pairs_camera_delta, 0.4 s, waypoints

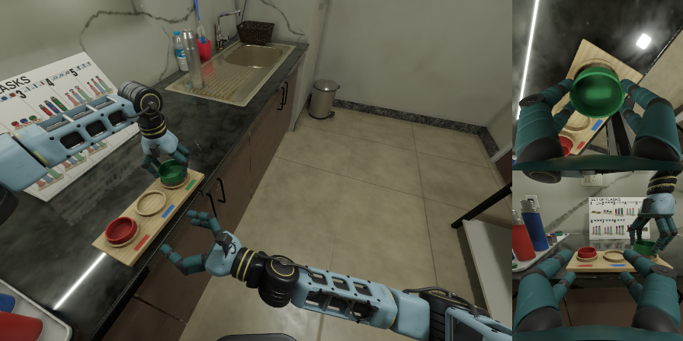R -160 141 453, -91 -30 27, 41 -67 62, 69, tips 19 -42 131, 19 43 132, -19 42 131, -19 -43 132. L -251 -5 615, 0 68 74, 100 -6 5, 61, tips 19 38 131, 19 -40 131, -19 -39 131, -19 38 131. Base. Camera 1366, 0 -68 -74

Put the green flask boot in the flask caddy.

R: position x=+0 y=+0 z=+0 grip=-1 thumb thumb_x=+0 thumb_y=+0 thumb_z=+0 index index_x=+0 index_y=+0 index_z=+0 middle middle_x=+0 middle_y=+1 middle_z=+0 ring ring_x=+0 ring_y=+0 ring_z=+0 | L: position x=-2 y=+11 z=+16 grip=-15 thumb thumb_x=+0 thumb_y=-11 thumb_z=-1 index index_x=+0 index_y=+17 index_z=-2 middle middle_x=+0 middle_y=+17 middle_z=-2 ring ring_x=+0 ring_y=-17 ring_z=-2 | base forward=+0 left=+0 turn_left=+0.0
